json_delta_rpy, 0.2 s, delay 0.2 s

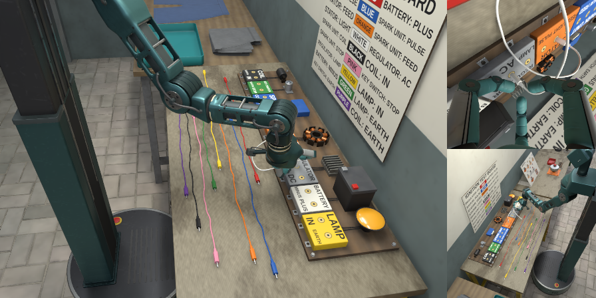R 569 -170 80, 57 47 -67, 52 42 74, 25, tips 0 -21 137, 18 10 136, -17 10 137. Base. Camera 232 -894 755, 13 75 -65, 99 -14 3

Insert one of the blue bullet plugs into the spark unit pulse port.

{"arm": {"position": {"x": -9.7, "y": 14.8, "z": 17.5}, "rotation": {"roll": 3.0, "pitch": -1.6, "yaw": -6.9}, "grip": 0.16}}
